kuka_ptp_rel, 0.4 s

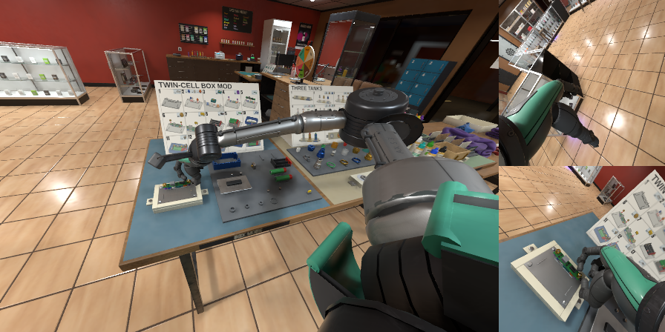R joints 121 58 -120 118 56 -58 75, 535 -196 35, 6 0 -100, 100 -4 6, 1, tips 9 35 106, 27 58 108, 7 44 72, -10 41 65, -21 40 58. L joints 109 68 -61 106 69 -112 58, 477 359 298, 0 0 -100, -85 -53 0, 96, tips 15 12 123, 21 -106 124, 4 -106 125, -13 -107 122, -28 -104 102. Torso joints 233. Base. Head -40 30. Camera 130 -59 400, 59 -56 -59, -64 -76 9

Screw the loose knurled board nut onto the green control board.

R: PTP_REL {A1 -0.02, A2 0.08, A3 -0.03, A4 -0.05, A5 0.02, A6 0.11, A7 -0.09}
R: GRIP(0.0)
R: SET_thumb({thumb_x 5.1, thumb_y 5.8, thumb_z -0.9})
R: SET_index({index_x -4.5, index_y -6.4, index_z -1.4})
L: PTP_REL {A1 0.03, A2 -0.16, A3 -0.03, A4 -0.03, A5 -0.05, A6 -0.08, A7 0.07}
